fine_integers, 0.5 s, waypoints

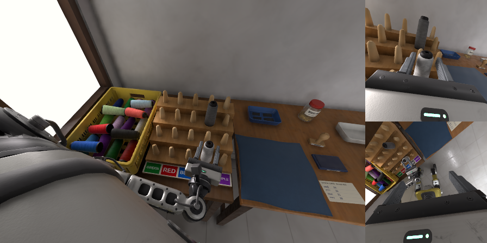R 396 -73 571, 0 0 -100, 0 -100 0, 110. L 393 120 130, 97 26 0, 26 -97 0, 51. Base. Head 34 48. Camera 105 44 584, 56 37 -74, 56 -83 0
39625,-7329,57088,-31401,6,-10,11000,39300,11967,13034,-20829,-2754,-20799,5112,0,0,0,5933,8368

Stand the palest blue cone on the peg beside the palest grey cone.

39605,-7337,57108,-31402,5,-11,11000,41102,15966,19813,-21834,-1854,-18044,5112,-4,-2,-3,5919,8360
